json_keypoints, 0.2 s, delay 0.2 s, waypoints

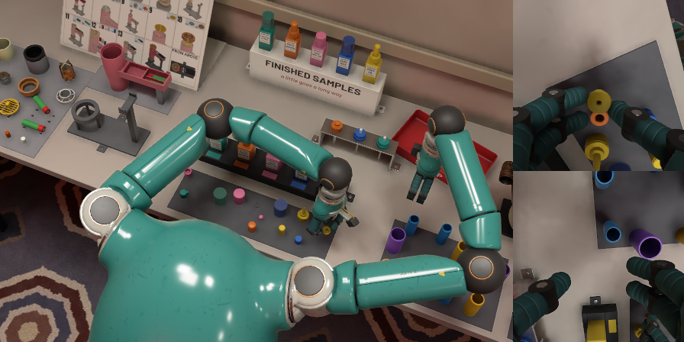R 456 -383 179, -1 1 -100, -100 6 1, 47, tips 0 -33 145, 12 31 147, -12 31 147. L 345 -200 50, 0 0 -100, -87 49 0, 16, tips 0 17 145, 12 -16 146, -12 -16 146. Base. Camera -477 -301 1520, 52 18 -84, 35 -94 2
{"right": {"points": [457.2, -383.5, 298.8, 489.4, -384.7, 178.4, 422.6, -380.6, 179.1], "thumb": [0.0, -32.5, 145.5], "index": [11.5, 31.5, 146.7], "middle": [-11.5, 31.5, 146.6]}, "left": {"points": [345.1, -199.5, 169.6, 329.4, -191.2, 49.6, 360.3, -208.6, 49.6], "thumb": [0.0, 16.6, 145.0], "index": [11.5, -16.5, 146.2], "middle": [-11.5, -15.6, 145.9]}, "base": [0.0, 0.0, 0.000]}

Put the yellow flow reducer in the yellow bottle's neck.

{"right": {"points": [457.5, -384.1, 299.5, 490.1, -385.3, 179.2, 422.6, -381.1, 179.9], "thumb": [0.0, -32.7, 145.5], "index": [11.5, 32.1, 146.6], "middle": [-11.5, 32.1, 146.6]}, "left": {"points": [422.4, -180.2, 249.6, 406.3, -184.4, 129.5, 440.4, -178.7, 129.7], "thumb": [0.0, 16.3, 144.7], "index": [11.5, -17.1, 146.6], "middle": [-11.5, -15.6, 145.8]}, "base": [-0.3, -0.5, 0.000]}
